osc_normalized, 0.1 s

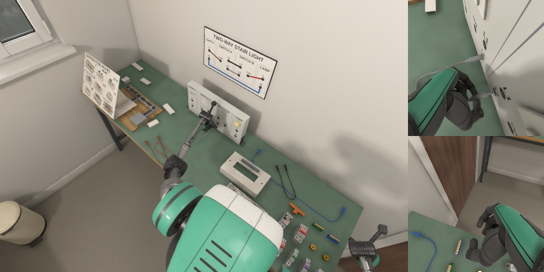R 458 -396 175, 47 24 -85, 1 -96 -26, 14, tips 18 26 107, 17 67 108, 6 43 74, -10 40 66, -22 39 60. L 600 502 52, 44 -43 -79, 5 -86 50, 0, tips 17 -35 106, 19 -55 108, 6 -45 63, -10 -42 56, -22 -42 50. Base. Camera -102 -24 1146, 45 39 -80, 68 -74 2

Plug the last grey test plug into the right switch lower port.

[0.000, 0.000, 0.000, 0.000, 0.000, 0.000, 0.70, 0.000, 0.000, 0.000, 0.000, 0.000, 0.000, 0.000, 0.000, 0.000, 0.000, 0.000, 0.000, 0.000, 0.000, 0.000, 0.010, 0.000, -0.001, 0.000, 0.000, 0.000, 1.00, 0.000, 0.000, 0.000, 0.000, 0.000, 0.000, 0.000, 0.000, 0.000, 0.000, 0.000, 0.000, 0.000, 0.000, 0.000, 0.000, 0.000, 0.000]
